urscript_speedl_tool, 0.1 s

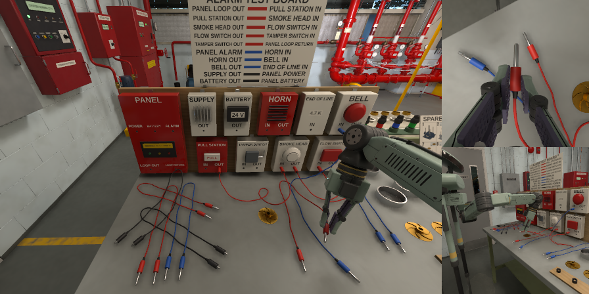R 303 449 318, -23 92 -31, -88 -6 47, 13. Base. Camera 567, 0 53 85, 100 0 0

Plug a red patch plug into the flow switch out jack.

speedl(in_tool([-0.089, -0.016, -0.088, -0.82, -0.22, 1.47]), a=5)
rq_move(255)
set_base([0.000, 0.000, 0.00])
